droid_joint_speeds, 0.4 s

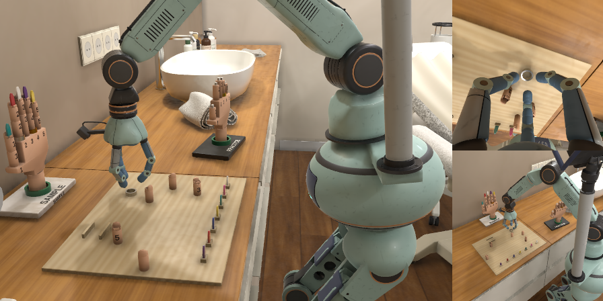R joints -21 35 93 -4 44 127, 489 194 51, 0 0 -100, -23 -97 0, 34, tips 0 -25 147, 21 12 147, -22 12 147. Torso joints 272. Base. Camera 150 1108 482, 12 -93 -36, -99 -12 -1

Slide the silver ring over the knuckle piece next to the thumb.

[-0.01, 0.01, 0.00, 0.00, -0.01, 0.01, 0.76, 0.000, 0.000, 0.000, 0.000, 0.000, 0.000, 0.000, 0.000, 0.000, 0.000, 0.000, 0.000, 0.000]
